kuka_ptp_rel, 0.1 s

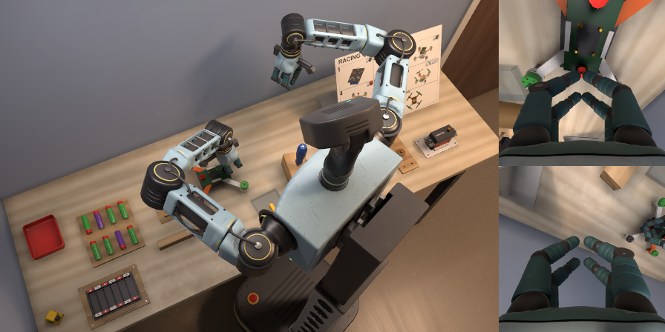R joints 91 68 -78 115 -84 102 132, 422 -280 271, 0 0 -100, -11 99 0, 5, tips 19 -11 131, 19 10 131, -19 10 131, -19 -11 131. L joints 95 13 -120 94 -82 52 64, 415 -23 68, -3 -17 -99, 98 -22 0, 2, tips 19 8 130, 19 -9 130, -19 -8 130, -19 8 130. Torso joints 731. Base. Camera -140 521 1477, 31 -36 -88, -72 -69 3

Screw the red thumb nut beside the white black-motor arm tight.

R: PTP_REL {A1 -0.02, A2 -0.10, A3 -0.03, A4 -0.21, A5 -0.03, A6 0.00, A7 -0.11}
R: GRIP(5.7)
L: PTP_REL {A1 -0.27, A2 -0.18, A3 -0.07, A4 -0.32, A5 -0.06, A6 -0.10, A7 -0.08}
L: GRIP(6.4)
